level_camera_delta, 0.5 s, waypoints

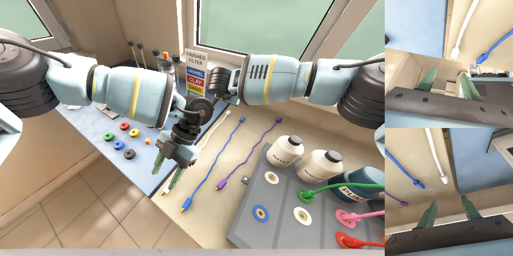R 171 350 479, 42 73 55, -79 0 61, 56. L -80 360 139, -42 73 -53, 78 0 -62, 56. Base. Head 0 48. Camera 435, 0 74 67, 100 0 0

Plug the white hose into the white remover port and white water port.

R500517500500500500500 L499509500500500500500 B500500500 E500500
